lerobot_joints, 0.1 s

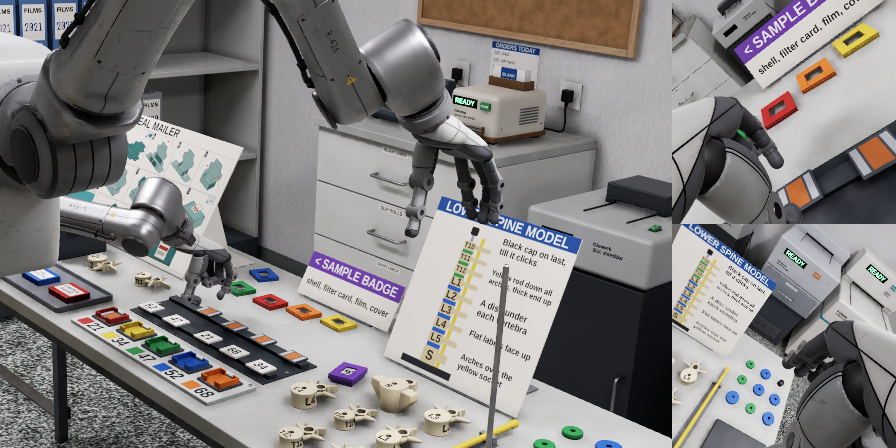R joints 5 139 -23 138 71 -19 68, 487 -427 401, 0 0 -100, 100 0 0, 104, tips 9 -10 133, 25 112 135, 7 113 135, -11 113 131. L joints 24 48 -50 107 15 -65 66, 613 279 37, 0 0 -100, -100 -8 0, 22, tips 15 -24 123, 17 -78 124, 7 -47 81, -11 -44 71. Torso joints 812. Base. Camera -470 -1332 782, 62 73 -29, 77 -64 5
{"right_j1.pos": 4.6, "right_j2.pos": 138.9, "right_j3.pos": -22.6, "right_j4.pos": 137.8, "right_j5.pos": 71.1, "right_j6.pos": -19.2, "right_j7.pos": 67.9, "right_grip.pos": 100, "right_thumb_x.pos": 8.8, "right_thumb_y.pos": -9.9, "right_thumb_z.pos": 133.1, "right_index_x.pos": 24.9, "right_index_y.pos": 112.2, "right_index_z.pos": 134.9, "right_middle_x.pos": 6.5, "right_middle_y.pos": 112.7, "right_middle_z.pos": 135.3, "right_ring_x.pos": -11.4, "right_ring_y.pos": 113.1, "right_ring_z.pos": 131.3, "left_j1.pos": 23.8, "left_j2.pos": 48.2, "left_j3.pos": -50.2, "left_j4.pos": 106.5, "left_j5.pos": 14.9, "left_j6.pos": -65.0, "left_j7.pos": 66.0, "left_grip.pos": 21, "left_thumb_x.pos": 15.2, "left_thumb_y.pos": -23.7, "left_thumb_z.pos": 122.5, "left_index_x.pos": 16.8, "left_index_y.pos": -77.6, "left_index_z.pos": 124.1, "left_middle_x.pos": 7.1, "left_middle_y.pos": -46.7, "left_middle_z.pos": 80.5, "left_ring_x.pos": -11.0, "left_ring_y.pos": -43.8, "left_ring_z.pos": 70.8, "t1.pos": 811.8, "forward.pos": 0.0, "left.pos": 0.0, "turn_left.pos": 0.0}

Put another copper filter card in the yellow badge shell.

{"right_j1.pos": 4.6, "right_j2.pos": 138.9, "right_j3.pos": -22.6, "right_j4.pos": 137.8, "right_j5.pos": 71.0, "right_j6.pos": -19.2, "right_j7.pos": 67.9, "right_grip.pos": 100, "right_thumb_x.pos": 8.8, "right_thumb_y.pos": -9.9, "right_thumb_z.pos": 133.1, "right_index_x.pos": 24.9, "right_index_y.pos": 112.2, "right_index_z.pos": 134.9, "right_middle_x.pos": 6.5, "right_middle_y.pos": 112.7, "right_middle_z.pos": 135.4, "right_ring_x.pos": -11.4, "right_ring_y.pos": 113.0, "right_ring_z.pos": 131.4, "left_j1.pos": 23.0, "left_j2.pos": 47.1, "left_j3.pos": -50.6, "left_j4.pos": 104.2, "left_j5.pos": 13.5, "left_j6.pos": -63.1, "left_j7.pos": 65.9, "left_grip.pos": 22, "left_thumb_x.pos": 15.1, "left_thumb_y.pos": -23.5, "left_thumb_z.pos": 122.6, "left_index_x.pos": 16.7, "left_index_y.pos": -77.6, "left_index_z.pos": 124.0, "left_middle_x.pos": 7.1, "left_middle_y.pos": -47.1, "left_middle_z.pos": 80.1, "left_ring_x.pos": -11.0, "left_ring_y.pos": -43.7, "left_ring_z.pos": 70.9, "t1.pos": 811.9, "forward.pos": -0.1, "left.pos": 0.1, "turn_left.pos": 0.0}
